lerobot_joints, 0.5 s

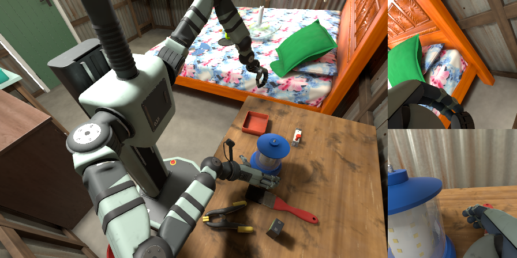R joints 82 39 66 124 -4 59 -19, 488 1 821, 30 76 -57, 93 -37 0, 81, tips 13 -31 89, 18 110 90, 3 110 90, -10 111 88. L joints 153 40 -24 115 17 18 10, 427 506 825, 14 -10 -99, -56 -83 1, 24, tips 13 -20 105, 20 -55 105, 4 -58 105, -8 -36 47. Torso joints 635. Base. Camera 433 -351 1398, -31 59 -75, 93 36 -10
{"right_j1.pos": 82.0, "right_j2.pos": 38.8, "right_j3.pos": 65.7, "right_j4.pos": 123.6, "right_j5.pos": -3.7, "right_j6.pos": 58.9, "right_j7.pos": -18.9, "right_grip.pos": 100, "right_thumb_x.pos": 12.6, "right_thumb_y.pos": -31.5, "right_thumb_z.pos": 88.9, "right_index_x.pos": 17.8, "right_index_y.pos": 110.0, "right_index_z.pos": 89.6, "right_middle_x.pos": 3.4, "right_middle_y.pos": 110.4, "right_middle_z.pos": 90.4, "right_ring_x.pos": -10.1, "right_ring_y.pos": 110.7, "right_ring_z.pos": 88.2, "left_j1.pos": 153.3, "left_j2.pos": 40.0, "left_j3.pos": -24.1, "left_j4.pos": 115.5, "left_j5.pos": 17.2, "left_j6.pos": 17.7, "left_j7.pos": 10.1, "left_grip.pos": 29, "left_thumb_x.pos": 13.0, "left_thumb_y.pos": -20.2, "left_thumb_z.pos": 104.6, "left_index_x.pos": 19.7, "left_index_y.pos": -55.0, "left_index_z.pos": 105.4, "left_middle_x.pos": 4.1, "left_middle_y.pos": -57.8, "left_middle_z.pos": 105.3, "left_ring_x.pos": -8.3, "left_ring_y.pos": -36.0, "left_ring_z.pos": 46.5, "t1.pos": 634.8, "forward.pos": 0.0, "left.pos": 0.0, "turn_left.pos": 0.0}

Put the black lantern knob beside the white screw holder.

{"right_j1.pos": 82.1, "right_j2.pos": 38.9, "right_j3.pos": 65.7, "right_j4.pos": 123.7, "right_j5.pos": -3.7, "right_j6.pos": 58.9, "right_j7.pos": -18.9, "right_grip.pos": 100, "right_thumb_x.pos": 12.7, "right_thumb_y.pos": -31.7, "right_thumb_z.pos": 88.7, "right_index_x.pos": 17.8, "right_index_y.pos": 110.1, "right_index_z.pos": 89.6, "right_middle_x.pos": 3.4, "right_middle_y.pos": 110.4, "right_middle_z.pos": 90.4, "right_ring_x.pos": -10.0, "right_ring_y.pos": 110.5, "right_ring_z.pos": 88.6, "left_j1.pos": 146.3, "left_j2.pos": 34.4, "left_j3.pos": -20.5, "left_j4.pos": 105.8, "left_j5.pos": -3.7, "left_j6.pos": 3.3, "left_j7.pos": -38.1, "left_grip.pos": 11, "left_thumb_x.pos": 13.9, "left_thumb_y.pos": -38.5, "left_thumb_z.pos": 99.0, "left_index_x.pos": 18.7, "left_index_y.pos": -46.5, "left_index_z.pos": 102.9, "left_middle_x.pos": 5.1, "left_middle_y.pos": -48.3, "left_middle_z.pos": 101.8, "left_ring_x.pos": -8.3, "left_ring_y.pos": -35.3, "left_ring_z.pos": 47.2, "t1.pos": 634.7, "forward.pos": 0.1, "left.pos": -0.1, "turn_left.pos": 0.0}
